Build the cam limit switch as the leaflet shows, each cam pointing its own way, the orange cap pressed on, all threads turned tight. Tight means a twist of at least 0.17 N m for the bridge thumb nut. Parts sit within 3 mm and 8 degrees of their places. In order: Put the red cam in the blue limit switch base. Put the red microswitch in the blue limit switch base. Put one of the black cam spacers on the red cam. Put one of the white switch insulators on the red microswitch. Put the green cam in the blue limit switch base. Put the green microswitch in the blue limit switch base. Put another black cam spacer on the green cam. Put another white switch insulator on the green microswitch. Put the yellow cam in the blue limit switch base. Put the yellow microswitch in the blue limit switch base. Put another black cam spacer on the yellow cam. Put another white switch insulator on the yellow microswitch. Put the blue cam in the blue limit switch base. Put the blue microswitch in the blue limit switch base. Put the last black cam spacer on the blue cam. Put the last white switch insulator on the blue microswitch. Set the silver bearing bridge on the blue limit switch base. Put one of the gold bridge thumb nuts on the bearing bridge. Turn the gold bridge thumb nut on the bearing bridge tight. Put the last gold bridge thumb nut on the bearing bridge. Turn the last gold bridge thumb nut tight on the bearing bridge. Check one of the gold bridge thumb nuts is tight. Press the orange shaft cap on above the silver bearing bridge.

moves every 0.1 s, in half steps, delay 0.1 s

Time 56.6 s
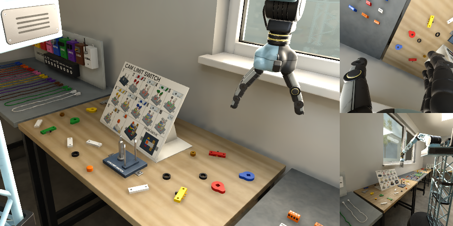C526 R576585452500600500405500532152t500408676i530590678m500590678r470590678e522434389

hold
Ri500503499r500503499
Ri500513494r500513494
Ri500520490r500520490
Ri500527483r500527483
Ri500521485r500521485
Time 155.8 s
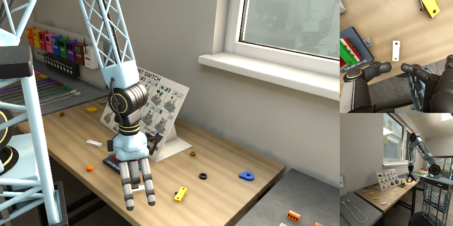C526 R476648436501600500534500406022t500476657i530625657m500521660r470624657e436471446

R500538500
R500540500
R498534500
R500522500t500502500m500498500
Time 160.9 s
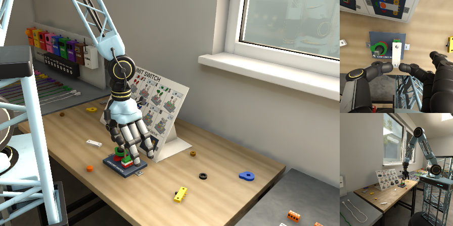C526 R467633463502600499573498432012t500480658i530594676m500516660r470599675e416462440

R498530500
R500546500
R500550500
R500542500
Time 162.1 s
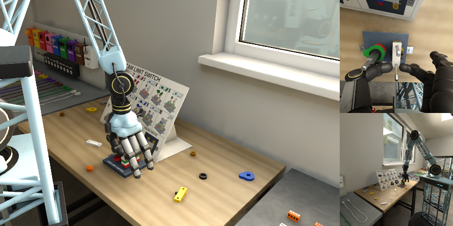C526 R467644463502600499573498432016t500478658i530598675m500517660r470601674e425468447

Ri500516489r500514489
Ri500512491r500509492
R500492500i500508493
R500480500i500504496
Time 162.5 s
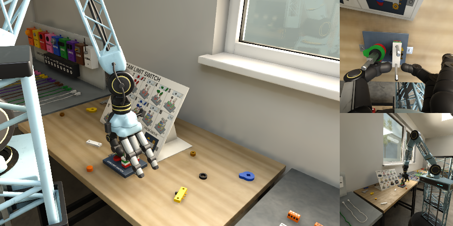C526 R467644463502600499573498432022t500476658i530621660m500521660r470619662e425467447

R500460500r500503497
R498438498r500503497
R498424500t500497500m500503500
R496418504t500493500m500507500r500503497
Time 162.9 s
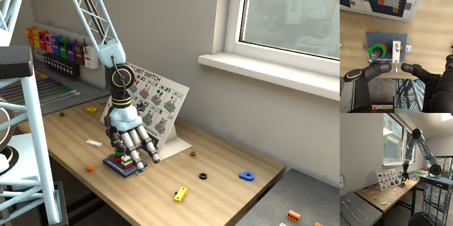C526 R467635463502600500573498432022t500476658i530624657m500522660r470618663e416462439

R483432527498496500500t500490501m500510500r500503497
R459456564498492500500t500489501m500511500r500503497
R437484595498488500500m500508501
R427500611500486500500t500495501r500505496
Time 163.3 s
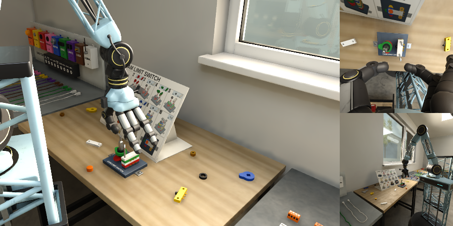C526 R462623471502600500575498434043t500466658i530624657m500533661r470616664e405458435

R426506613500484502500
R424508614500484502500r500506495
R424508616500484502500r500505496
R422508614502484502500r500505496
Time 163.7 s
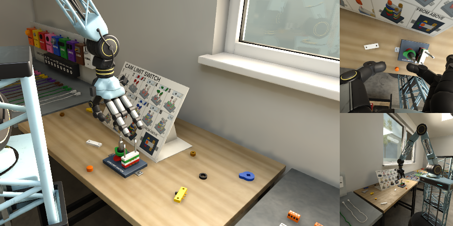C526 R446624493502600499582498443049t500463659i530624657m500535661r470620661e397463445

R424508612502484502500
R424508614502486500500
R424508616502486500500r500502498e470530547
R422508614502484502500e474532547
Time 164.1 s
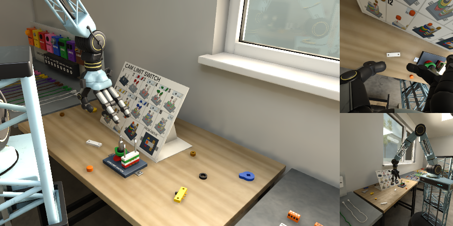C526 R430626516502600499587498451049t500463659i530624657m500535661r470623659e388469455

R427506613502484502500
R424508614502484502500
R422508614502486502500
R424508612502486502500
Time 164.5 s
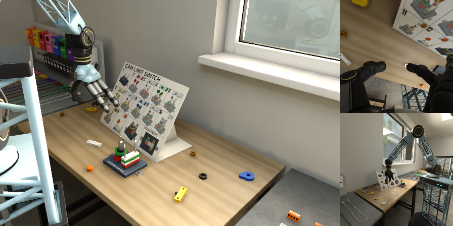C526 R414627538501600499592498461049t500463659i530624657m500535661r470623659e381477465

R426506615502484502500
R424508614502484500500
R430510615504484500500
R438518617504484502500
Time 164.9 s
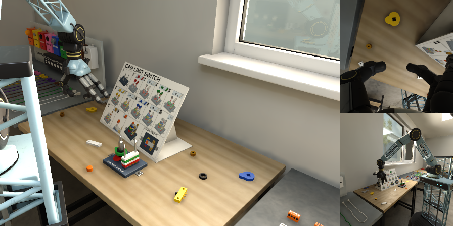C526 R399629561501600499596498471049t500463659i530624657m500535661r470623659e375488476

R471534609502484502500
R522558591502484502500
R561570563502486502500
R580566538502490502500
